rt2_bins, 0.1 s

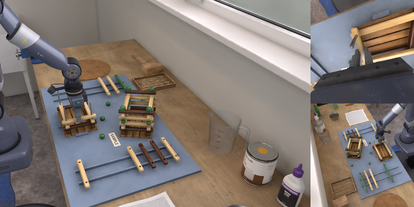R 375 -20 83, 1 0 -100, 0 100 0, 15. Base. Camera 237 -1071 794, 36 77 -53, 91 -41 2

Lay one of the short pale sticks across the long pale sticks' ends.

0 128 128 128 128 128 128 255 128 128 128
